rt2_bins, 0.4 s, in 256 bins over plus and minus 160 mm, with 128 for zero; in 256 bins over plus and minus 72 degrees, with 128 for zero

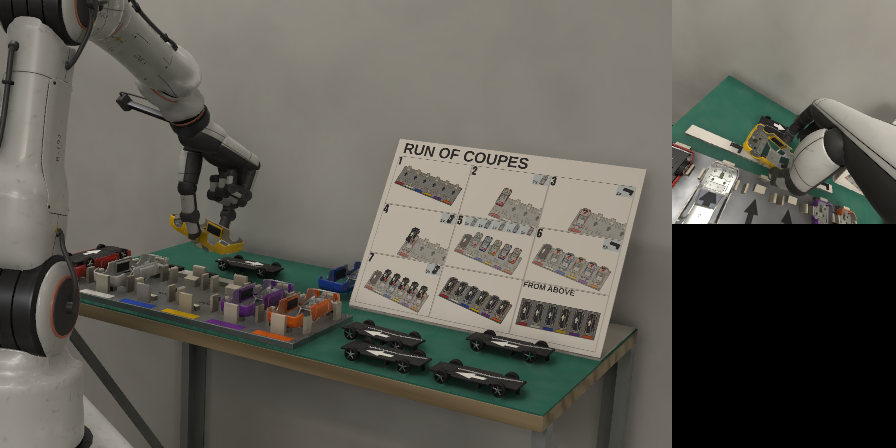R 495 418 95, -2 1 -100, 93 37 -2, 31, tips 21 31 176, 22 103 178, 9 64 89, -15 61 80, -31 59 72. Base. Camera -260 -1224 497, 51 83 -21, 86 -51 5

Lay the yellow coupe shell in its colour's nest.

0 114 92 128 120 130 69 225 128 128 128 128 128 128 128 128 128 128 128 128 128 128 128 128 128 128
